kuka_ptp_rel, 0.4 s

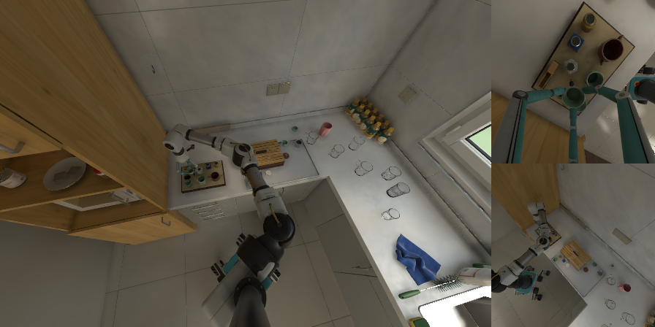R joints 81 30 -72 61 -104 97 58, 667 -171 139, -2 0 -100, -87 49 2, 42, tips 0 -26 199, 24 14 199, -24 14 199. Torso joints 364. Base. Head -46 59. Camera 52 -57 1074, 36 -37 -86, -72 -70 0

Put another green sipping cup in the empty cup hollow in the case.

PTP_REL {A1 -2.77, A2 -5.52, A3 -1.13, A4 -9.28, A5 -2.21, A6 -5.48, A7 -0.37}
GRIP(27.2)
